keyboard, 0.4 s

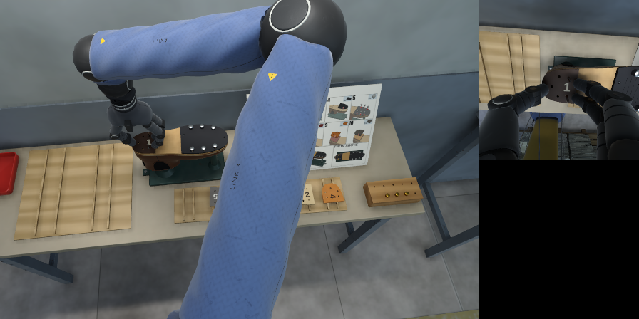R -265 895 522, 1 100 0, 99 -1 11, 44, tips 0 -31 176, 15 35 178, -15 35 178. Base. Camera 1898, 2 89 46, 100 -2 0

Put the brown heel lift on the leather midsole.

> z10 thumb 0 -12 1 index 0 7 1 middle 0 7 1
